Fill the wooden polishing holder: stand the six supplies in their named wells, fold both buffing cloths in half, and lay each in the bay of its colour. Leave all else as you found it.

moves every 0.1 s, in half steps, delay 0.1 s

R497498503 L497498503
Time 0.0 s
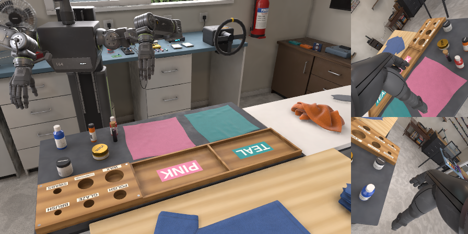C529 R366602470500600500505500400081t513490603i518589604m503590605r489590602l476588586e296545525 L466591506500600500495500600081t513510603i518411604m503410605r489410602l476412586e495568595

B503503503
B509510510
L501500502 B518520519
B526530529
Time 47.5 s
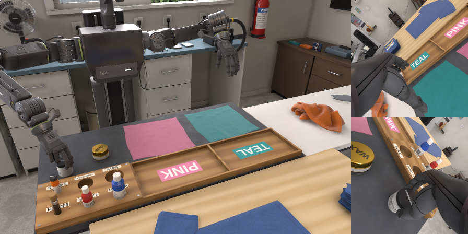C529 R402642429500600500578500438047t513509605i520569605m505568605r492533555l482533550e328572485 L548591511500600500464500593081t513510603i518411604m503410605r489410602l476412586e547567605

Rt500504500i500495500m500495500
Rt500499500i500498500m501500500
Rt500506499i500497499m500498499
Rt501514498i499495499m500495499r500500498l500500498
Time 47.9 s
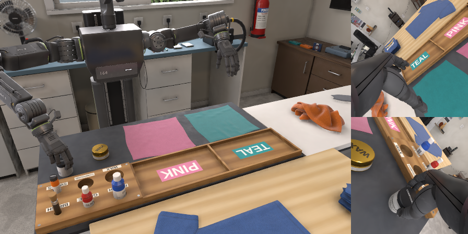C529 R402642429500600500578500438043t513510605i520565605m505565605r492533555l482533550e328572485 L548591511500600500464500593081t513510603i518411604m503410605r489410602l476412586e547567605

Rt501520497i499492499m500492498
Rt501518497r500500497
Rt501519497i499490499m500490498l501500498
R498492501r500500498
R498478501r500500498l501500498
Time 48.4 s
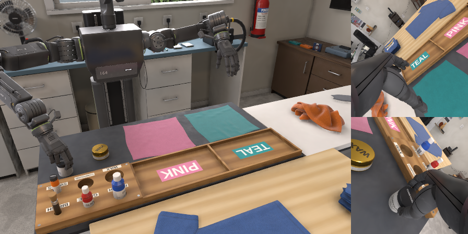C529 R402642429500600500578500438040t513512604i520565605m505565605r492533552l482533547e328572485 L548591511500600500464500593081t513510603i518411604m503410605r489410602l476412586e547567605

R509460492r500500498l500500498
R531444474
R556442452r500500498l500500498
R581454431e591474444
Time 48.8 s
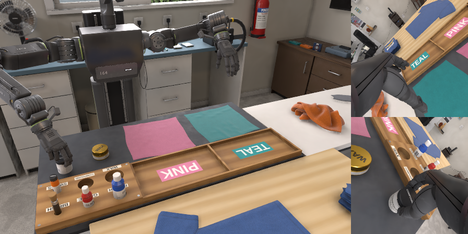C529 R405636426500600500578500438040t513512605i520564605m505564605r492533550l482533545e331570483 L548591511500600500464500593081t513510603i518411604m503410605r489410602l476412586e547567605

R595470420e610486438
R599480416498500501500
R585492428r500501499l500501499
R561502448
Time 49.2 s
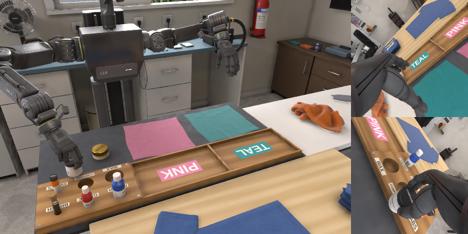C529 R420631413500600501578501438040t513512605i520564605m505564605r492533549l482533544e349569474 L548591511500600500464500593081t513510603i518411604m503410605r489410602l476412586e547567605

R535508470
hold
Rr499501499l500501500
R500500500
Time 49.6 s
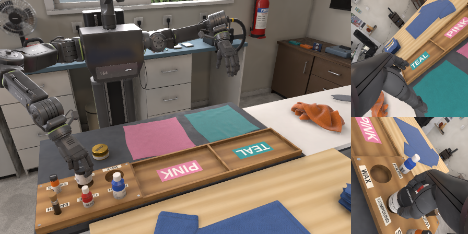C529 R426632408499600500578501438040t513512605i520564605m505564605r492534548l482534543e355571472 L548591511500600500464500593081t513510603i518411604m503410605r489410602l476412586e547568605

hold
hold
R498506501r500501500
R500516500
R500526500
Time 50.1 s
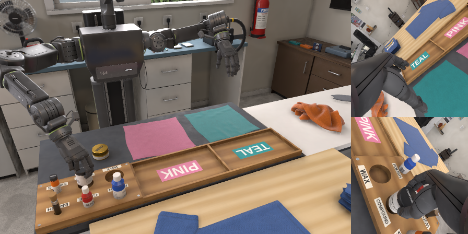C529 R426633407500600500578500438040t513512605i520564605m505564605r491535547l482535543e356571471 L548591511499600500464500593081t513510603i518411604m503410605r489410602l476412586e547568605

R500532500
R498532501
R497530503
R497520503
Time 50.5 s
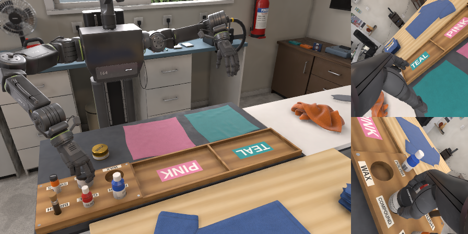C529 R426638407499600500578500438040t513512605i520564605m505564605r491535547l482535543e356574471 L548591511500600500464500593081t513510603i518411604m503410605r489410602l476412586e547568605

hold
R498502501
hold
hold
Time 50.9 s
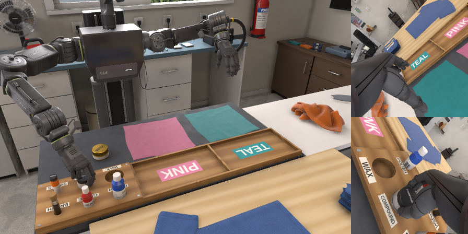C529 R426640407500600500578500438040t513512605i520564605m505564605r491535547l482535543e357575471 L548591511499600500464500593081t513510603i518411604m503410605r489410602l476412586e547568605

Rt501515498i499493499m500493498
Rt500505500i500498500m500498500
Rt500499500i500501500m500501500
Rt500499500i500502500
Rt500499500i500502500m500502500
Rt500498500i500503500m500503500
Rt500495500i500506500m500506500r500500501l500499501
Ri500506500m500506500r500498503l500500502
